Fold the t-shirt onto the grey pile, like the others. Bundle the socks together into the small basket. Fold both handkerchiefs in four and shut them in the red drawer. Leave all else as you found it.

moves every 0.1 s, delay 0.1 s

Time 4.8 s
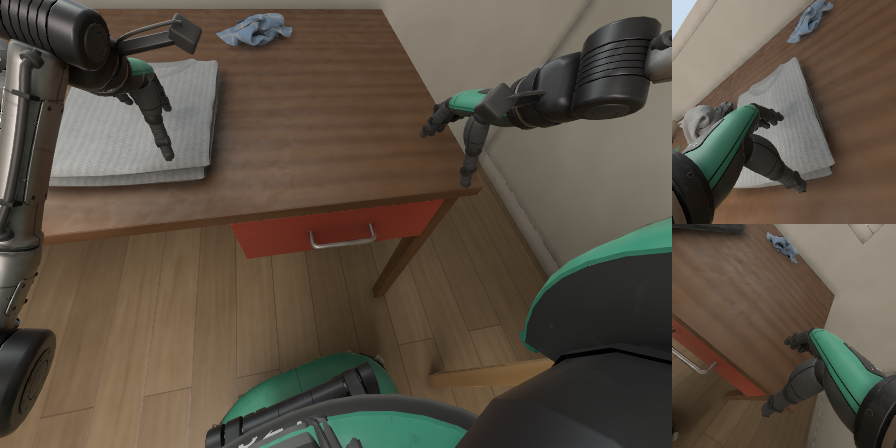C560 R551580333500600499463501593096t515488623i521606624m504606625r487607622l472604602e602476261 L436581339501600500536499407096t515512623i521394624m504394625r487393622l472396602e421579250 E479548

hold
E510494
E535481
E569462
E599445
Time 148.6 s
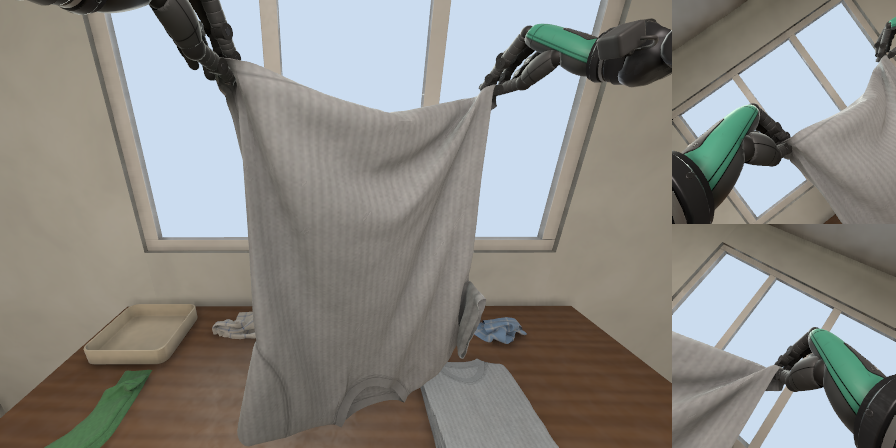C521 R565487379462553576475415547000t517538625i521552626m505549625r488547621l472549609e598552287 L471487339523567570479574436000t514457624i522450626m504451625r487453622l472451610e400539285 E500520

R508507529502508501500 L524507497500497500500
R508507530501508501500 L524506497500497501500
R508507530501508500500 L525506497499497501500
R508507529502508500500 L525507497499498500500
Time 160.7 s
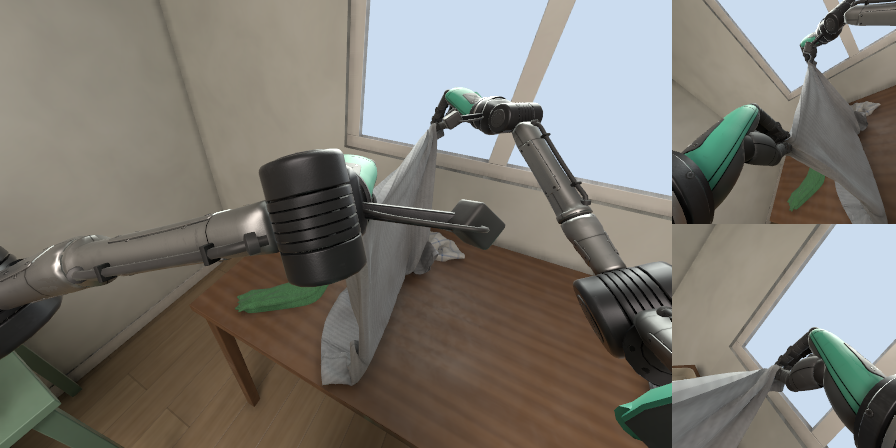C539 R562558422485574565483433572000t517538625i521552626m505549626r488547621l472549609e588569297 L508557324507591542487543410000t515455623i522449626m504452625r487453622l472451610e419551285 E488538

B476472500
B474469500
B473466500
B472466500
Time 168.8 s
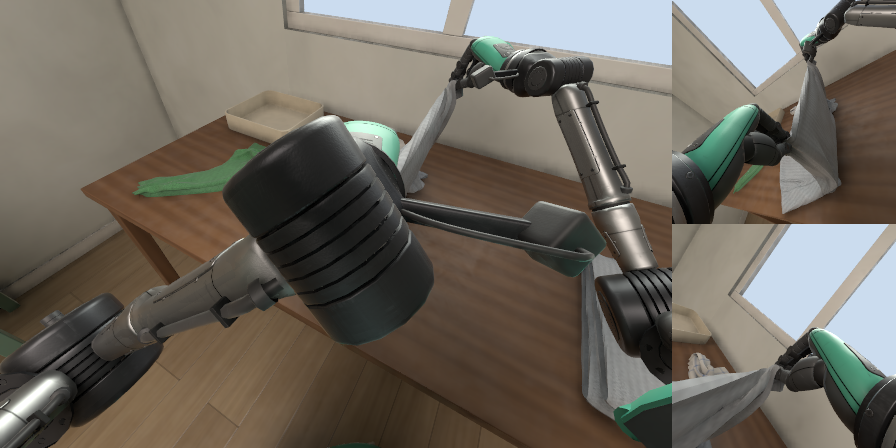C547 R565552407484574565483433572000t517538625i521552626m505549626r488547621l472549609e592571287 L511552309507590542486543411000t515455623i522449626m504452625r487453622l472451610e438575274 E488538

B469464500
B470466500
B473468500
B476472500
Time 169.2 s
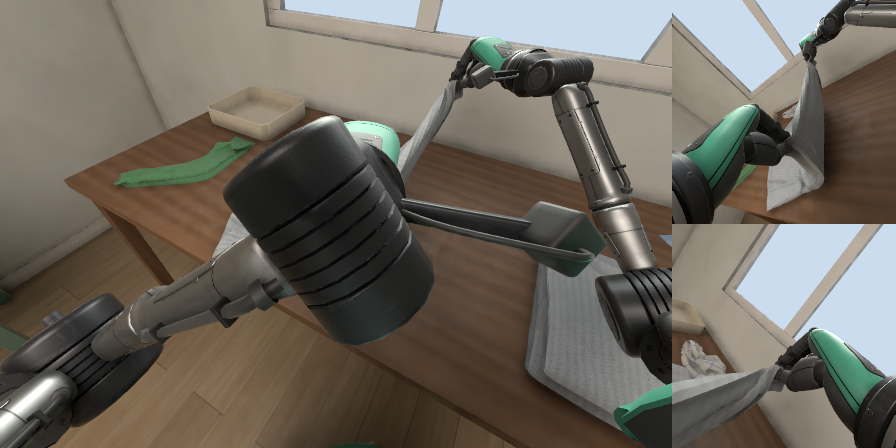C547 R565552407484574565483433572000t517538625i521552626m505549626r488547621l472549609e592571287 L511552309506590542486543411000t515455623i522449626m504452625r487453622l472451610e438575275 E488538

B480477500
B486483500
B492490500
hold
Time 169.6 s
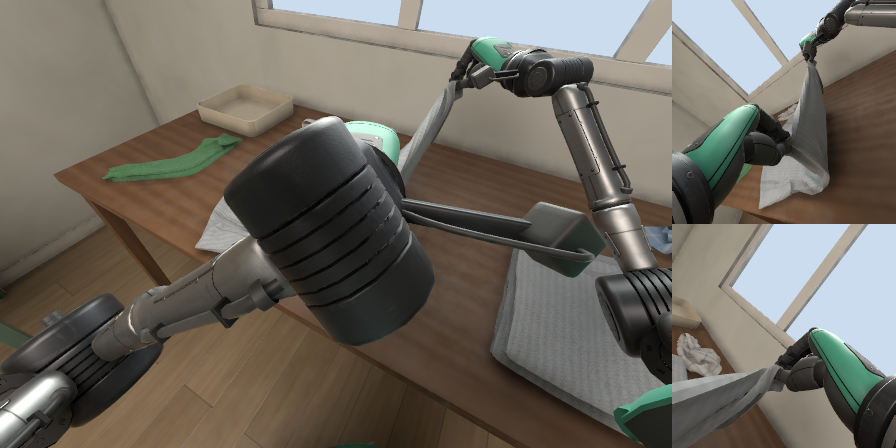C547 R565552407484574565483433572000t517538625i521552626m505549626r488547621l472549609e593571287 L511552309506590542486543411000t515455623i522449626m504452625r487453622l472451610e439575274 E488538

hold
hold
hold
hold
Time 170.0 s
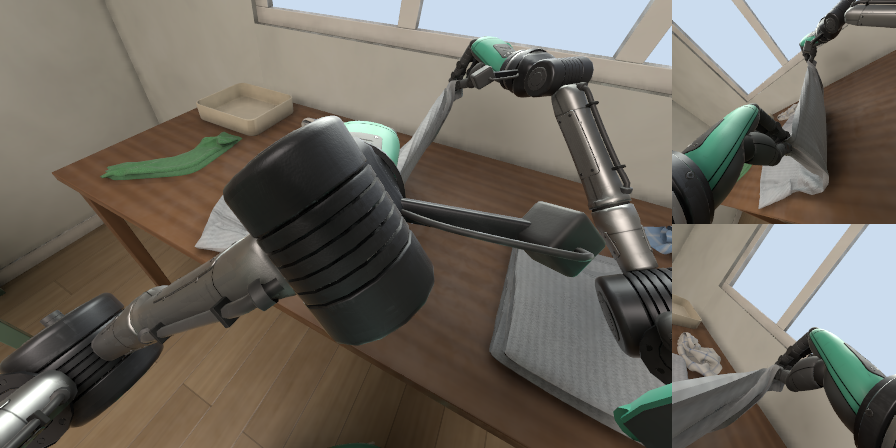C547 R565552407484574565483433572000t517538625i521552626m505549626r488547621l472549609e595571286 L511552309507590542487543411000t515455623i522449626m504452625r487453622l472451610e441575273 E488538

R501499499
hold
hold
hold
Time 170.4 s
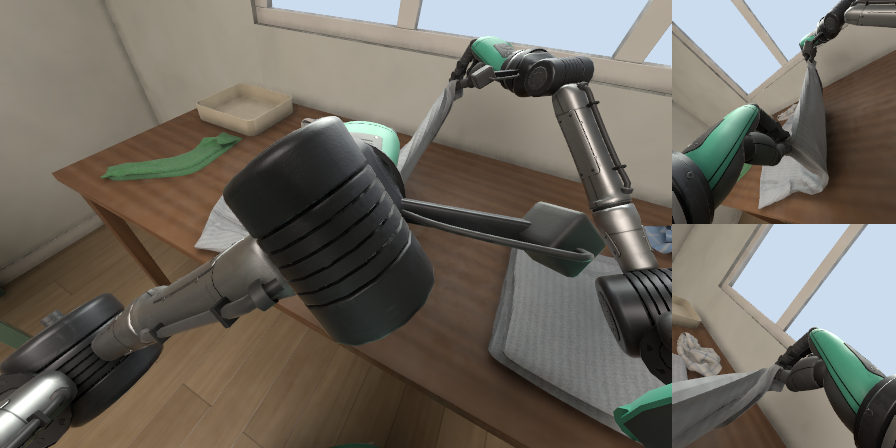C547 R565552407484574565483433572000t517538625i521552626m505549626r488547621l472549609e594571286 L511552309507590542486543411000t515455623i522449626m504452625r487453622l472451610e440575273 E488538

hold
hold
R500506500499500500500 L500506500
R500513500498500499500 L500513499500499500500
R500521499497499499500 L501521499499499500500
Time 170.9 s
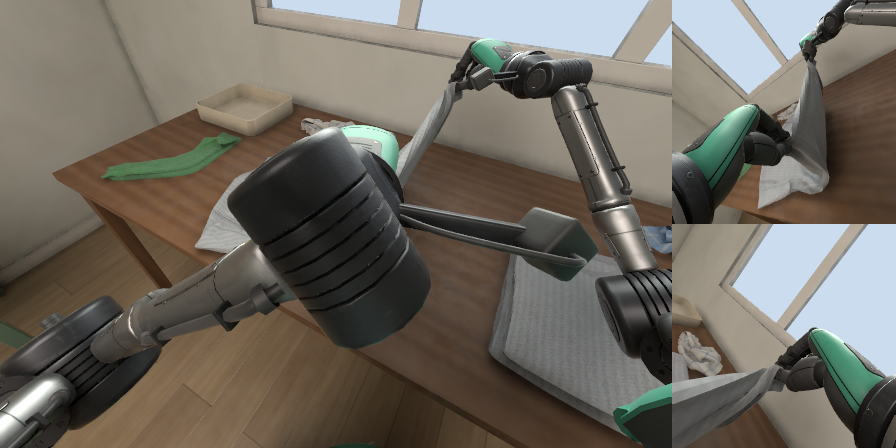C547 R565554407484575564483434573000t517538625i521552626m505549626r488547621l472549609e594571286 L511554309506590542487543411000t515455623i522449626m504452625r487453622l472451610e440575273 E488538

R500526499497499499500 L501527499499499500500
R501529499497499499500 L501529499499498500500
R500529499496499499500 L501529498499498500500
R501529499496499499500 L501530498499498501500
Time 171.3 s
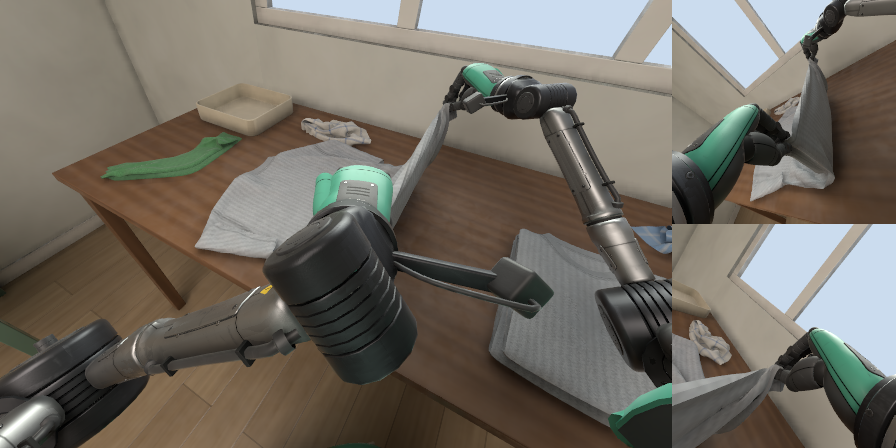C547 R566565407485578561481438576000t517538625i521552626m505549626r488547621l472549609e595573283 L511565309505591541489541410000t515455623i522449626m504452625r487453622l472451610e437580268 E488538

R500529499496499499500 L501530499499499501500e490508490
R500529499496499499500 L502529499499499500500e490507491
R501529499496499499500 L501529499499498500500
R501529499496499499500 L501530498499498500500
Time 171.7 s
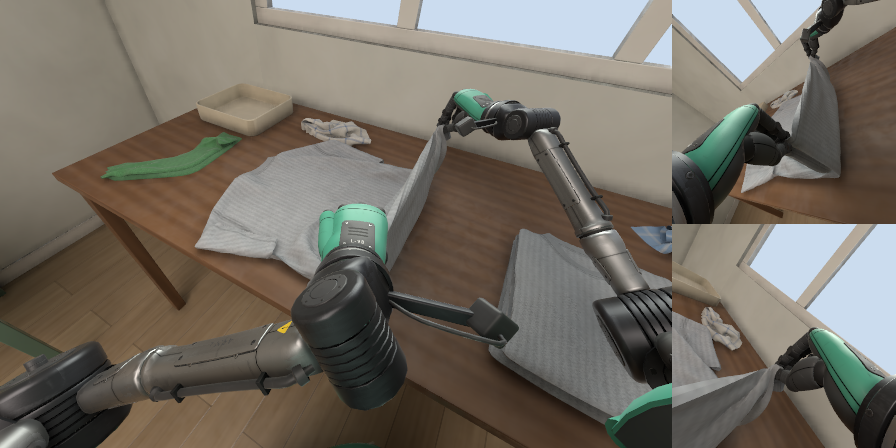C547 R566578406485582555479443579000t517538625i521552626m505549626r488547621l472549609e595575281 L512578308504592540491540409000t515455623i522449626m504452625r487453622l472451610e433584264 E488538

R501529499496499499500 L501529498498499500500
R500529499496499499500 L501529498498499500500
R500528499497499499500 L501528499
R501522499497499499500 L501523499500499500500e496504494
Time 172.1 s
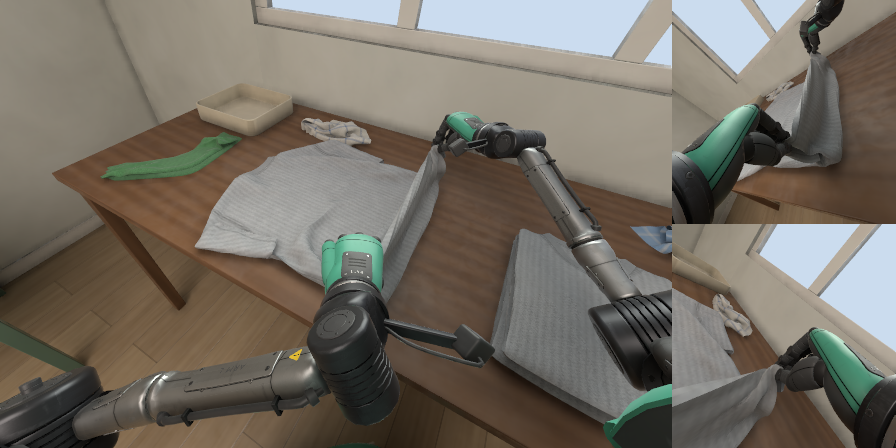C547 R566591405485585550477447582000t517538625i521552626m505549626r488547621l472549609e594577280 L513591308503592538493538408000t515455623i522449626m504452625r487453622l472451610e430588259 E488538

R501516499 L500517499e497502497
R500508500499500499500 L500509499499499500500e499501498
hold
L500499500
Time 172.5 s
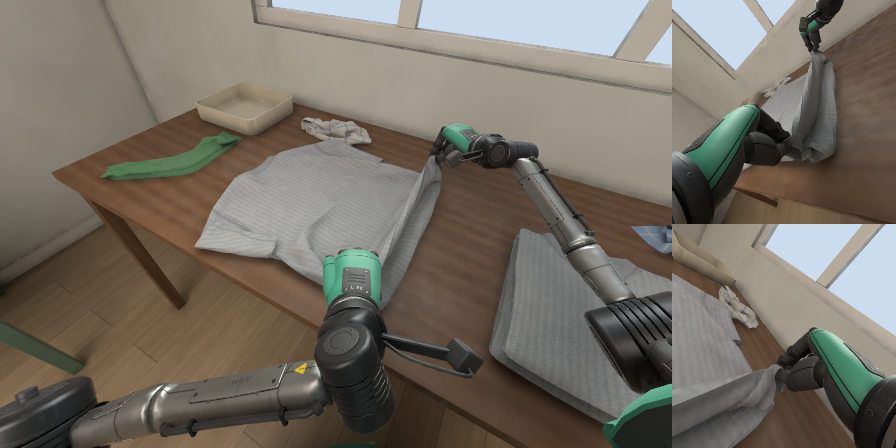C547 R566597405486587548476450583000t517538625i521552626m505549626r488547621l472549609e594578280 L513597307502593537494538407000t515455623i522449626m504452625r487453622l472451610e429590257 E488538

hold
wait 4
R499500500
hold
hold
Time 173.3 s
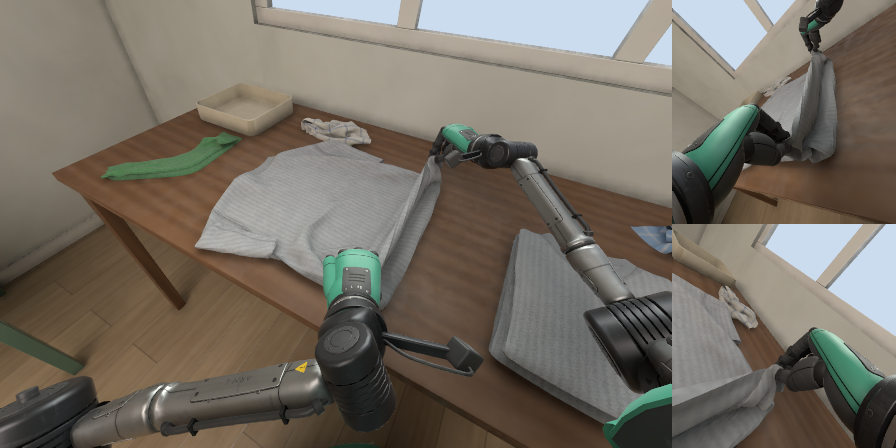C547 R566597405486587548476450583000t517538625i521552626m505549626r488547621l472549609e593578280 L513597308502593537494537407000t515455623i522449626m504452625r487453622l472451610e429590257 E488538

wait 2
B498498500
B494493500
B487485500
B480478499
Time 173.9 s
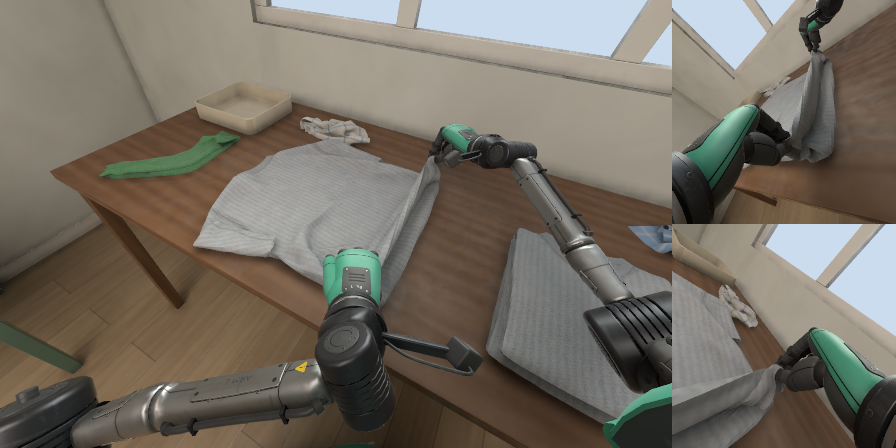C547 R566597405487587548476450583000t517538625i521552626m505549626r488547621l472549609e594578280 L513597307503593537494537407000t515455623i522449626m504452625r487453622l472451610e429590257 E488538

R504499498500500501500 B475473499
B473469499
B471467499
B471467499
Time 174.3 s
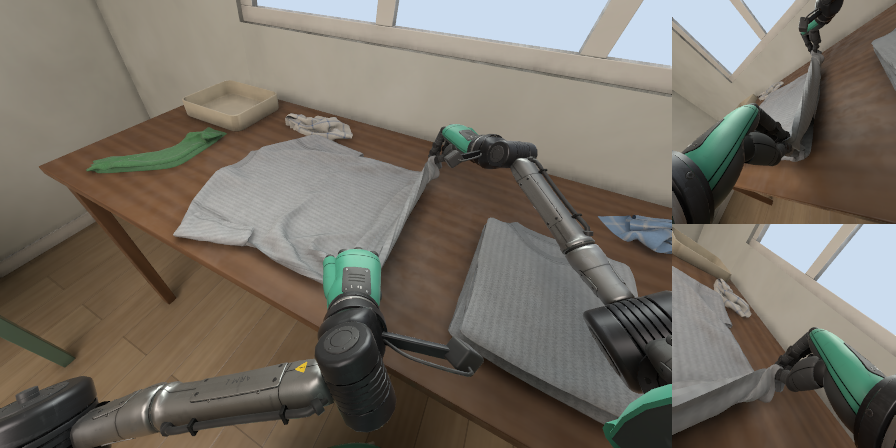C547 R566597405486587548476450583000t517538625i521552626m505549626r488547621l472549609e591578282 L513597308503593537494537407000t515455623i522449626m504452625r487453622l472451610e427590258 E488538

B473470500
B477474500
B482480499
L498500501500500500500 B489487499
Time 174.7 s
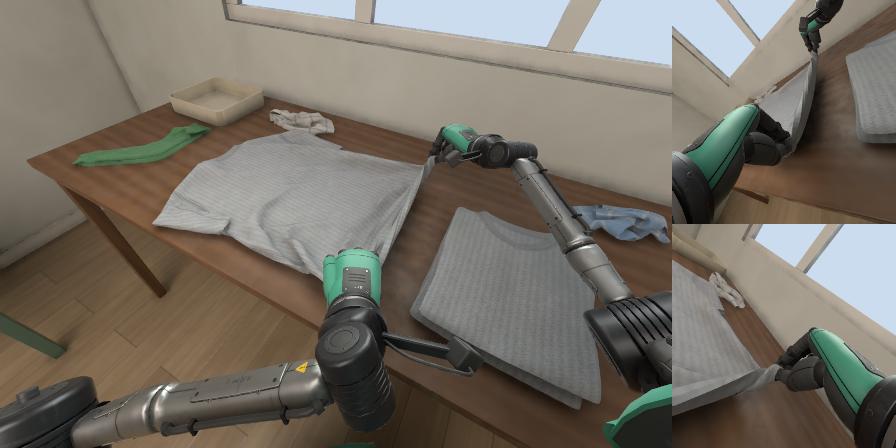C547 R566597405486587548476450583000t517538625i521552626m505549626r488547621l472549609e591578282 L513597308502593537494538408000t515455623i522449626m504452625r487453622l472451610e427590258 E488538

hold
hold
hold
hold
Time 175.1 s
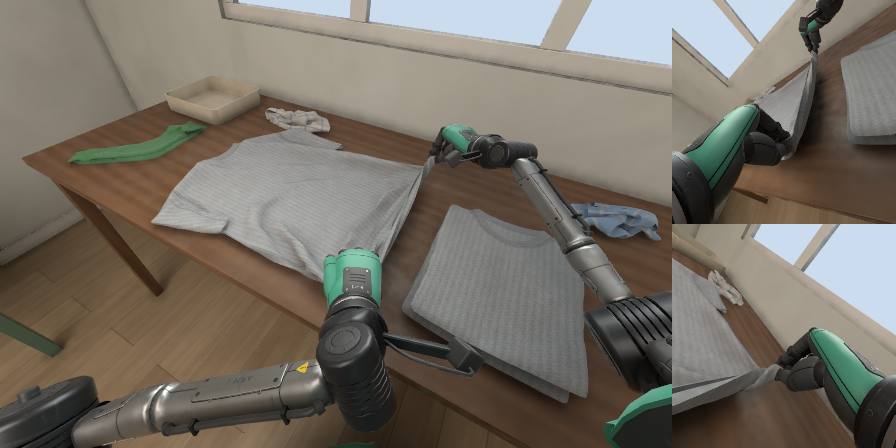C547 R566597405486587548476450583000t517538625i521552626m505549626r488547621l472549609e594578280 L513597308502593537494537407000t515455623i522449626m504452625r487453622l472451610e430590257 E488538

hold
hold
hold
hold
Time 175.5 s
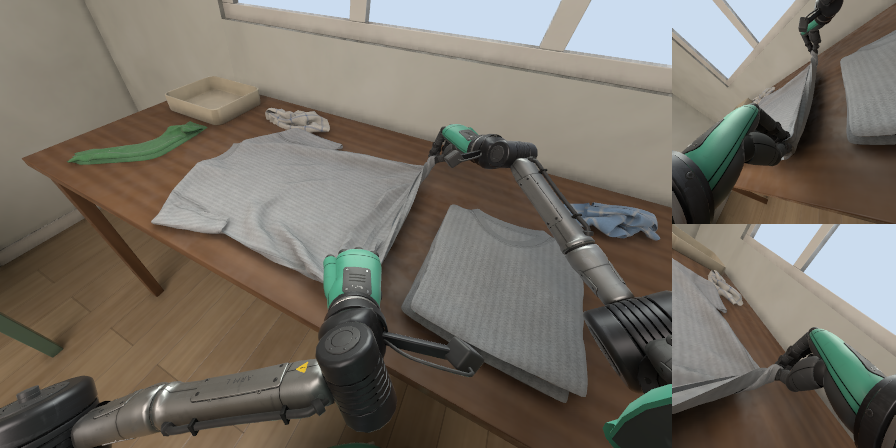C547 R566597405486587548476450583000t517538625i521552626m505549626r488547621l472549609e593578280 L513597308502593538494538408000t515455623i522449626m504452625r487453622l472451610e429590257 E488538

R500499500
hold
hold
hold
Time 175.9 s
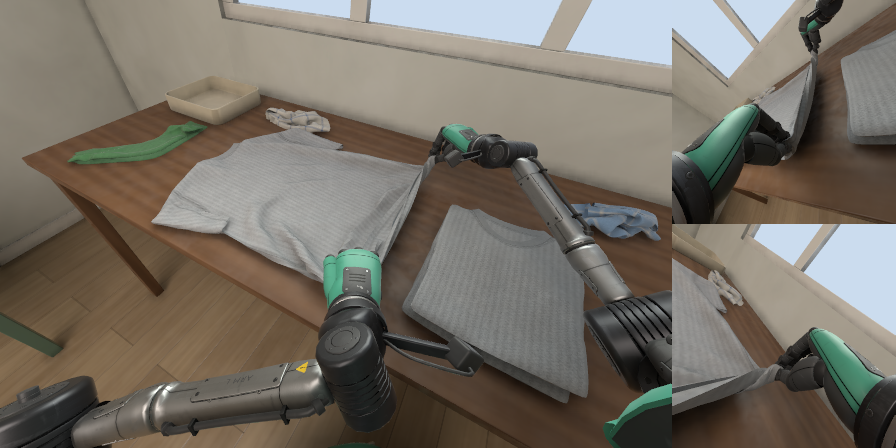C547 R566597405486587548476450583000t517538625i521552626m505549626r488547621l472549609e593578280 L513597308502593537494538408000t515455623i522449626m504452625r487453622l472451610e429590257 E488538

R502502499498500499500 L503502498500498500500
R506505497496500499500 L506506496499496500500
R509508496494500498500 L510509494499495500500
R510511496492500498500 L511512494499493500500
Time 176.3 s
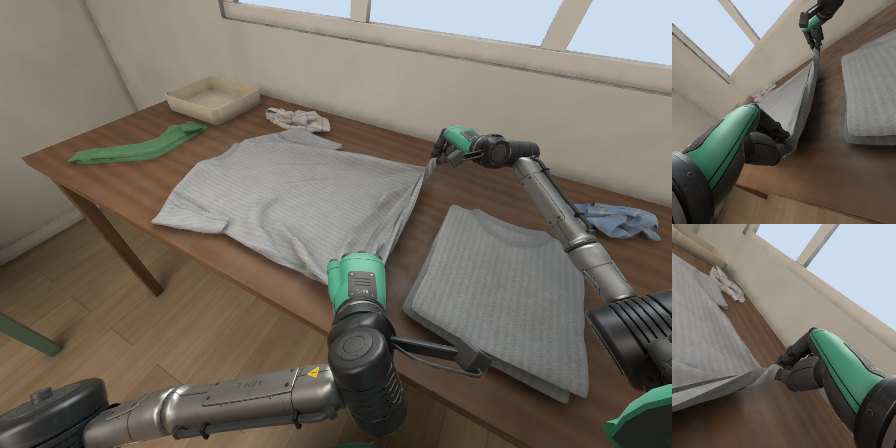C547 R568599404487589544475454585000t517538625i521552626m505549626r488547621l472549609e594577280 L515599307501593537498537407000t515455623i522449626m504452625r487453622l472451610e432590257 E488538

R509512497491500497500 L510513495498492500500
R507513498491500497500 L507514496498492500500
R504513500491500497500 L504514498498492500500t506463477
R501514500491499497500 L501514499498493500500
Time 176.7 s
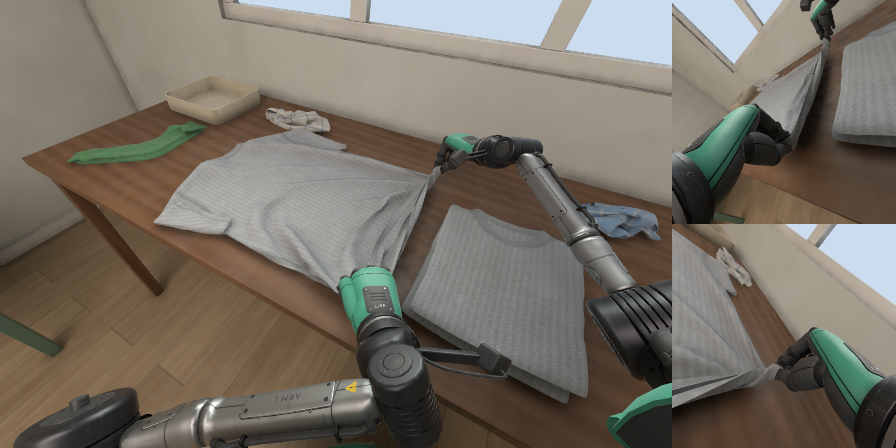C547 R571604403490594533474466590000t517538625i521552626m505549626r488547621l472549609e594575282 L518605305497594534508534406000t515455623i522449626m504452625r487453622l472451610e439593255 E488538

R499515501491500497500 L500514500498494500500
R498515502491500497500 L499514500498495499500
R497513502493500498500 L498511501499496499500
R498509502495500499500 L498508502499496500500e501500500
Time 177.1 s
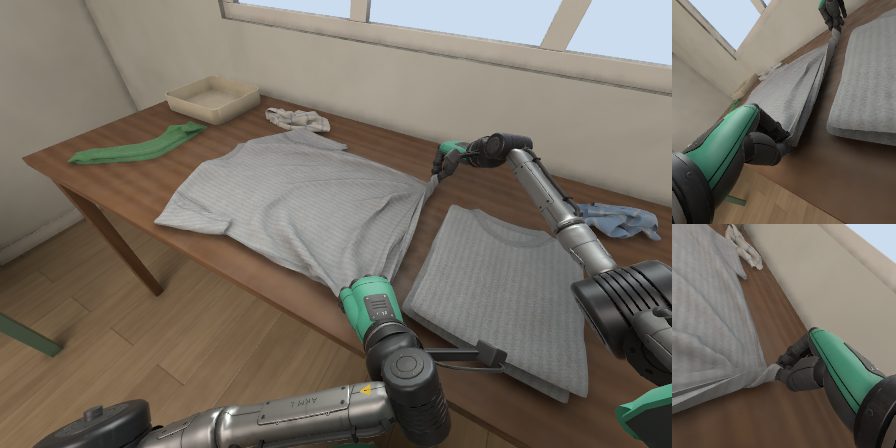C547 R571611403494598520472479594000t516538625i522552626m505549626r488547621l472549609e590573287 L518611305495595531517532407000t515455623i522449626m504452625r487453622l472451610e443595253 E488538

R498505501 L499504501
hold
L500500499
hold
hold
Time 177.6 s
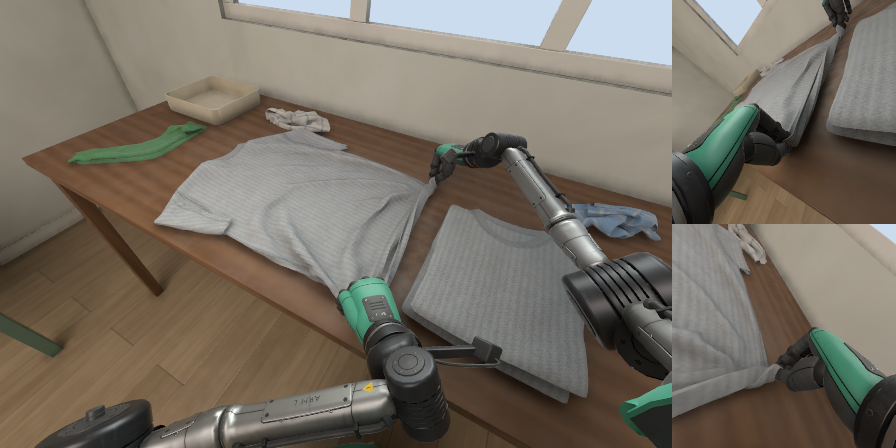C547 R571613403495598517472482594000t516538625i522552626m505549626r488547621l472549609e588572290 L518613305494595530519531407000t515455623i522449626m504452625r487453622l472451610e443595253 E488538

hold
Rt505543475i496473486 Lt505464478i496525487m501511494r500499500
Rt502530485i498484492m499497496r499507502l498506501 Lt503477488i497514494m501502497r499493501l499494501
Rt499502497i499505499m499512499r499515501l498516501 Lt500505499i499495499m500487500r499484501l498484501
Rt498481500i499521499m499523500r499525502l499524501 Lt500523501i501482500m499477501r500476500l499477500
Rt499477500i499521499m500520500r500517499l501520499 Lt500529502i501478499m500478501r500482500l502479499
Rt499478500i499519499m500516500r501509499 Lt500524501i500481499m500482500r501491499l503491499
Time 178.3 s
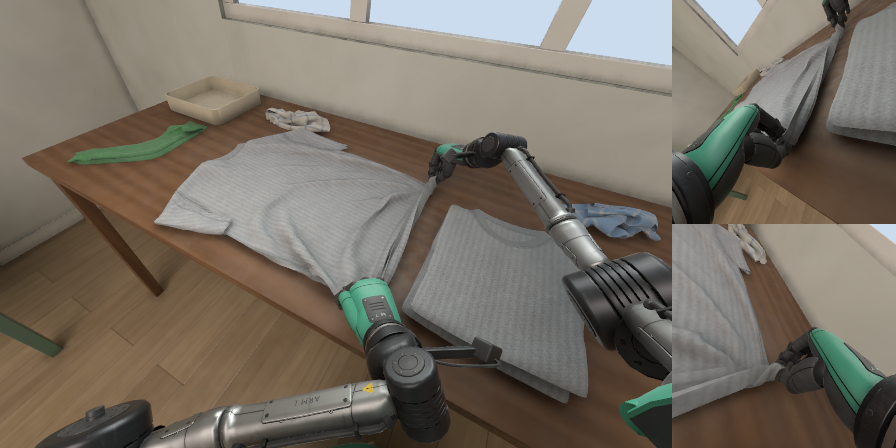C547 R571613403495598517472482594007t516537623i521558625m504560625r486562623l470564611e588572290 L518613305494595530519531407004t515460623i521442626m504441625r487438623l470436611e443595253 E488538

Rt500492500i500507500m500506500r501506499l502506499 Lt500509500i499492499m500493499r501494499l502495499
Lt500501500i500499500m500498500
hold
Rt500501500i500499500
